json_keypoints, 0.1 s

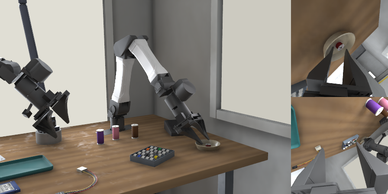R 217 -55 106, 40 57 -72, -41 81 42, 75. L 492 370 31, 64 9 -76, 69 36 62, 27. Camera 1187 -531 376, -74 66 -16, 67 74 -2
{"right": {"points": [168.9, -123.3, 192.2, 236.4, -93.3, 86.3, 197.3, -16.3, 125.9]}, "left": {"points": [415.0, 359.7, 122.6, 508.4, 379.0, 46.0, 475.6, 361.8, 16.3]}}

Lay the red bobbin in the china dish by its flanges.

{"right": {"points": [168.9, -123.3, 192.2, 236.3, -93.3, 86.3, 197.2, -16.3, 125.9]}, "left": {"points": [404.0, 358.4, 150.4, 510.4, 383.6, 86.8, 456.6, 354.5, 35.4]}}
